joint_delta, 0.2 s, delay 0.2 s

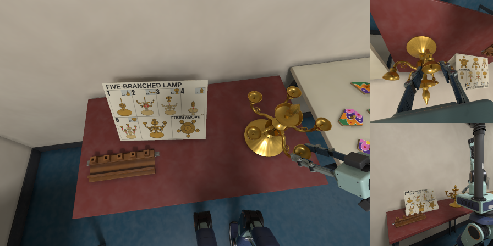R joints 36 20 -24 136 -110 -52 31, 360 -193 233, 56 30 -77, -50 86 -2, 54. Torso joints 365. Base. Camera 214 183 814, 43 3 -90, -2 -100 -4

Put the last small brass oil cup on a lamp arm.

R504517505502520503476491
